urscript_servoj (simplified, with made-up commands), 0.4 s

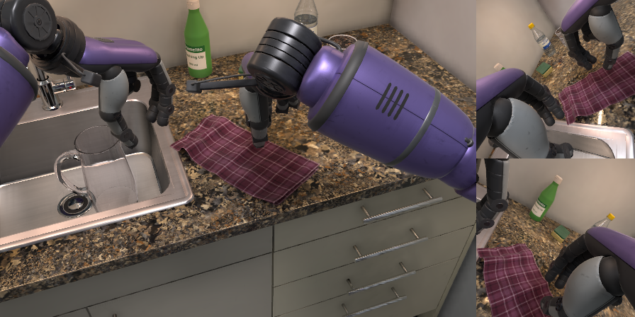R joints 50 0 -51 84 -1 -93 61, 876 19 87, 13 1 -99, 96 -23 12, 30, tips 26 53 217, 42 110 219, 11 110 219, -17 70 116, -37 68 105. L joints 55 31 -41 82 64 -71 -14, 903 254 121, 3 -4 -100, -71 71 -5, 54, tips 27 -42 217, 41 -122 219, 11 -122 219, -17 -70 115, -38 -68 104. Torso joints 587. Camera 113 202 713, 73 -13 -67, -21 -98 -4
right: servoj([0.8764, 0.0004, -0.8849, 1.4690, -0.0138, -1.6296, 1.0732])
right: rq_move(209)
right: set_thumb([0.026, 0.053, 0.217])
right: set_index([0.042, 0.110, 0.219])
right: set_middle([0.011, 0.110, 0.219])
right: set_ring([-0.017, 0.070, 0.116])
right: set_little([-0.037, 0.068, 0.105])
left: servoj([0.9638, 0.5458, -0.7120, 1.4346, 1.1166, -1.2426, -0.2428])
left: rq_move(172)
left: set_thumb([0.027, -0.042, 0.217])
left: set_index([0.041, -0.122, 0.219])
left: set_middle([0.011, -0.122, 0.219])
left: set_ring([-0.017, -0.070, 0.115])
left: set_little([-0.038, -0.068, 0.104])
set_torso([0.587])

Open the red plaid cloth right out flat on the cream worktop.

right: servoj([0.9113, -0.0133, -0.9150, 1.4357, -0.0035, -1.8535, 1.2839])
right: rq_move(210)
right: set_index([0.042, 0.109, 0.219])
right: set_ring([-0.018, 0.070, 0.116])
right: set_little([-0.036, 0.068, 0.105])
left: servoj([1.0330, 0.4253, -0.7613, 1.2588, 1.1086, -1.2322, -0.3382])
left: rq_move(173)
left: set_little([-0.037, -0.069, 0.104])
